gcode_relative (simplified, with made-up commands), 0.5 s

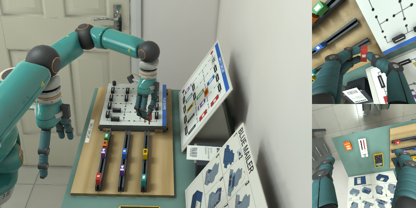R 372 -146 305, 0 0 -100, 0 100 0, 126, tips 0 -75 146, 12 74 147, -12 74 147. L 506 346 119, -1 -4 -100, 43 90 -4, 7, tips 0 12 144, 12 -12 146, -12 -12 146. Base. Camera 730 -906 931, -13 84 -52, 99 16 2

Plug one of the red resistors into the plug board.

T2 G91 G1 X-5.2 Y41.3 Z0.0 A-0.8 B0.3 C19.3 S0.0
